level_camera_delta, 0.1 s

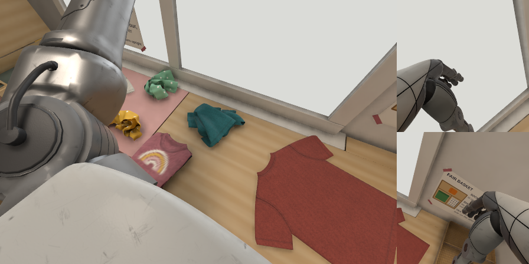R 561 112 74, 0 100 0, 61 0 80, 104, tips 9 -10 133, 25 112 135, 7 113 135, -11 113 131. L 265 89 483, 0 100 0, -61 0 -80, 104, tips 9 10 133, 25 -112 135, 6 -113 135, -11 -113 131. Base. Head 37 54. Camera 1421, 0 81 58, 100 0 0

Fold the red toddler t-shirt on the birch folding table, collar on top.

R498499503500500500500 L498501503500500500500 B491488500 E499500
